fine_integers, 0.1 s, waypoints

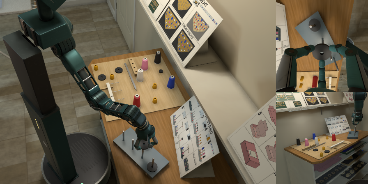R 161 -545 172, 0 -1 -100, -53 85 0, 49, tips 0 -33 152, 28 16 152, -30 17 152. Base. Camera -432 -1073 1440, 48 48 -74, 74 -68 4
16086,-54518,17174,8570,-30157,70,4949,0,-3250,15165,2752,1589,15153,-3018,1742,15197,0,0,0

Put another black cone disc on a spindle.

15565,-54686,15461,8394,-30144,98,3555,0,-2542,14971,1776,1003,14779,-1786,1055,14828,-14,1,-2
